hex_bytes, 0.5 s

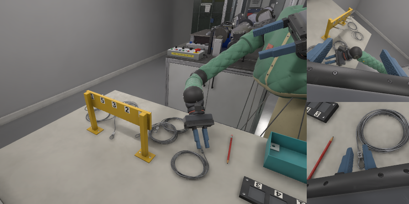R 185 480 496, 9 64 -76, -99 0 -11, 22. L 300 98 502, -85 39 36, 24 -32 92, 110. Camera 512, -1 50 87, 100 1 0

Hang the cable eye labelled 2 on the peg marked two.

7897F4862800800800CC38008057FD800800800000
